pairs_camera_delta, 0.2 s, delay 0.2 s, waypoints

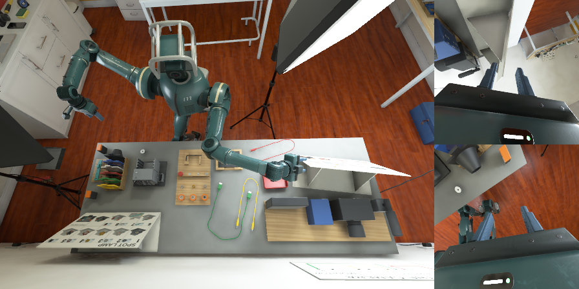R -655 -149 1074, 4 38 92, -95 -26 15, 60. L 387 92 900, 79 -6 61, 6 -98 -17, 40. Base. Camera 1143, -4 -38 -92

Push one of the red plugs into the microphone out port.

R: position x=+0 y=+1 z=+0 rotation rx=-0.1 ry=+0.2 rz=-0.1 | L: position x=+7 y=+1 z=+9 rotation rx=-0.9 ry=-2.3 rz=+0.5 | base forward=+0 left=+0 turn_left=+0.0
